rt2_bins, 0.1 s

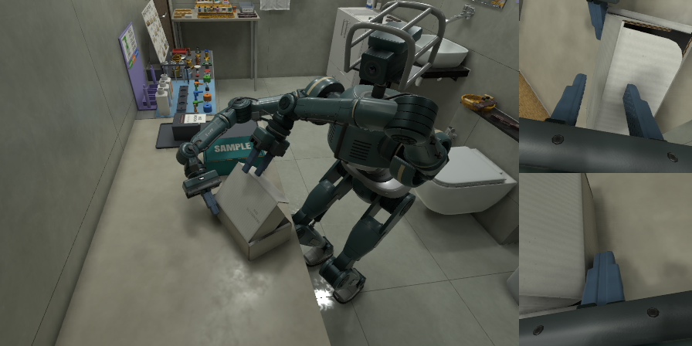R 596 -59 854, -1 85 -52, 100 2 0, 0. L 478 -29 990, 59 0 -81, -81 -1 -59, 43. Base. Camera 822 517 1525, -43 -63 -65, -84 54 2

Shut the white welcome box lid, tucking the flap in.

0 128 128 128 128 128 128 254 127 128 120 128 124 128 180 128 128 128
